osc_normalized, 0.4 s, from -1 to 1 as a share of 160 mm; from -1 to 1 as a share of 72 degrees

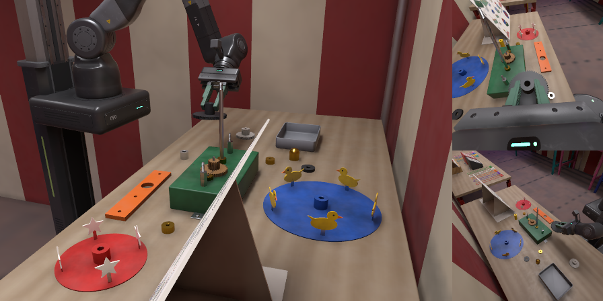R 492 -39 159, 8 -81 -58, -100 -10 0, 26. Base. Camera 959 -911 426, -40 83 -38, 90 43 -1

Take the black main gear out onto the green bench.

[-0.178, 0.303, -0.449, 0.066, 0.008, 0.036, 0.71, 0.000, 0.000, 0.000]
